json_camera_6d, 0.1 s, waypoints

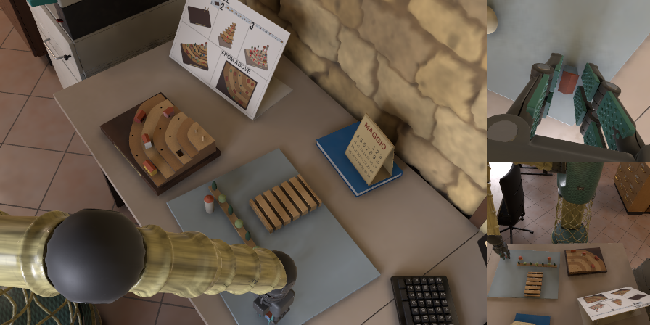R 66 356 1194, 1 59 81, 71 57 -42, 26. Base. Camera 1217, 0 -59 -81
{"arm": {"position": [0.066, 0.356, 1.194], "rotation": [0.707, -0.578, 0.408, 0.707, 0.569, -0.420], "gripper": 0.026}, "base": [0.000, 0.000, 0.000]}

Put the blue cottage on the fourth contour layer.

{"arm": {"position": [0.066, 0.355, 1.193], "rotation": [0.707, -0.578, 0.408, 0.707, 0.569, -0.420], "gripper": 0.000}, "base": [0.000, 0.000, 0.000]}
